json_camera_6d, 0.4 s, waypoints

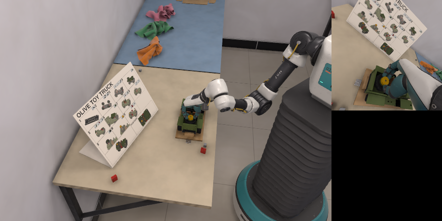R 117 29 1383, 1 72 70, -91 -28 30, 17, tips 8 31 123, 24 63 125, 6 63 124, -10 40 61, -21 40 55. Base. Camera 1877, -1 -72 -70
{"arm": {"position": [0.117, 0.029, 1.383], "rotation": [-0.414, 0.638, -0.649, -0.910, -0.282, 0.303], "gripper": 0.017, "thumb": [0.008, 0.031, 0.123], "index": [0.024, 0.063, 0.125], "middle": [0.006, 0.063, 0.124], "ring": [-0.010, 0.040, 0.061], "little": [-0.021, 0.040, 0.055]}, "base": [0.000, 0.000, 0.000]}

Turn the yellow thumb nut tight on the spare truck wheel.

{"arm": {"position": [0.117, 0.029, 1.383], "rotation": [-0.282, 0.672, -0.685, -0.959, -0.190, 0.209], "gripper": 0.023, "thumb": [0.010, 0.028, 0.123], "index": [0.024, 0.066, 0.125], "middle": [0.006, 0.066, 0.124], "ring": [-0.010, 0.040, 0.062], "little": [-0.021, 0.040, 0.056]}, "base": [0.000, 0.000, 0.000]}
